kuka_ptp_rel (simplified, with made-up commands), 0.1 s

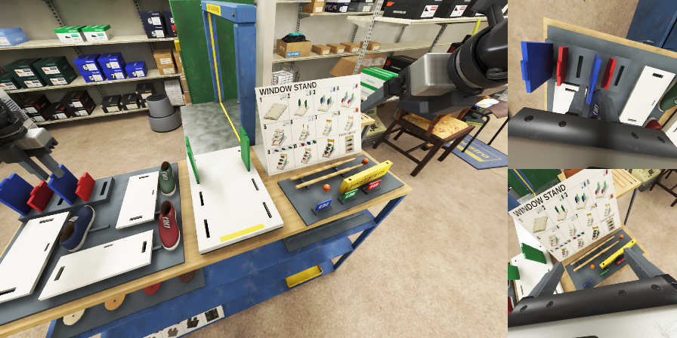R joints 123 72 -101 125 -105 75 56, 467 -279 1181, 68 1 -73, 1 -100 0, 110. L joints 105 66 -118 59 -78 81 10, 463 552 990, 0 1 -100, 33 -94 -1, 24. Torso joints 461. Base. Camera 122 1 1339, 72 0 -69, 1 -100 0

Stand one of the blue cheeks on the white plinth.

L: PTP_REL {A1 -1.31, A2 -0.09, A3 0.00, A4 -0.11, A5 0.25, A6 -1.27, A7 -0.06}
